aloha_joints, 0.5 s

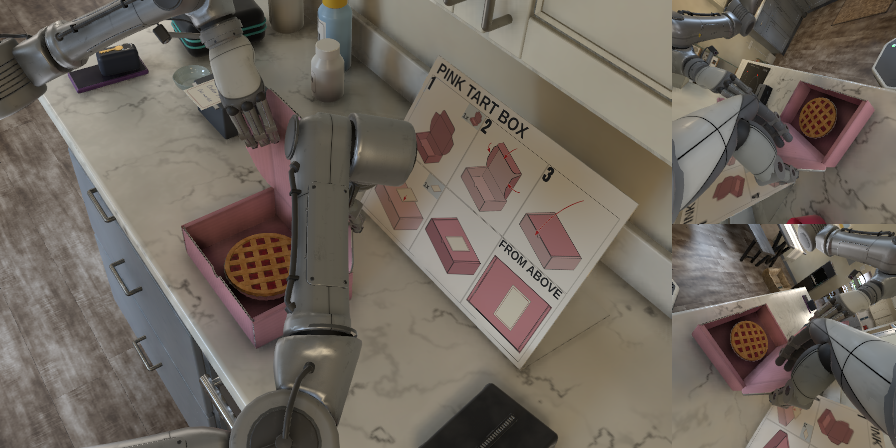R joints 80 49 -47 85 106 -78 -55, 725 -126 202, 30 4 -95, -21 98 -3, 36, tips 13 15 134, 25 67 136, 6 67 135, -10 83 131. L joints 81 39 -39 72 104 -90 -67, 743 100 201, 28 -8 -96, 38 93 3, 36, tips 13 -14 134, 25 -67 136, 6 -67 135, -10 -80 131. Torso joints 681. Base. Camera 237 -742 976, 44 55 -71, 78 -62 0
[1.406, 0.684, -0.685, 1.264, 1.808, -1.564, -1.162, 0.35, 0.013, -0.014, 0.134, 0.025, -0.067, 0.136, 0.006, -0.067, 0.135, -0.010, -0.080, 0.131, 1.400, 0.861, -0.820, 1.481, 1.857, -1.366, -0.958, 0.35, 0.013, 0.015, 0.134, 0.025, 0.067, 0.136, 0.006, 0.067, 0.135, -0.010, 0.083, 0.131, 0.681, 0.000, 0.000, 0.000]

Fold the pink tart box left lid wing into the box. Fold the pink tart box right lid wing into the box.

[1.363, 0.733, -0.705, 1.454, 1.702, -1.418, -0.841, 0.13, 0.013, -0.016, 0.134, 0.025, -0.055, 0.136, 0.006, -0.057, 0.136, -0.011, -0.081, 0.131, 1.401, 0.909, -0.883, 1.630, 1.727, -1.221, -0.624, 0.13, 0.013, 0.016, 0.134, 0.025, 0.056, 0.136, 0.006, 0.057, 0.135, -0.012, 0.083, 0.132, 0.681, 0.000, 0.000, 0.000]
